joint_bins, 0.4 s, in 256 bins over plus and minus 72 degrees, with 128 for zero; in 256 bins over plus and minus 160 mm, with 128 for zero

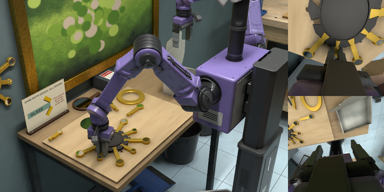R joints 156 31 65 109 0 -109 99, 350 -80 334, 0 0 -100, 0 -100 0, 94. L joints 161 31 -29 119 -21 -37 -73, 360 465 27, 0 0 -100, -94 -35 0, 15. Torso joints 651. Base. Camera -540 1318 1035, 53 -67 -52, -78 -62 -1

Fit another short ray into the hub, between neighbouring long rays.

128 128 128 128 128 128 128 255 128 128 128 128 128 128 128 81 128 128 128 128
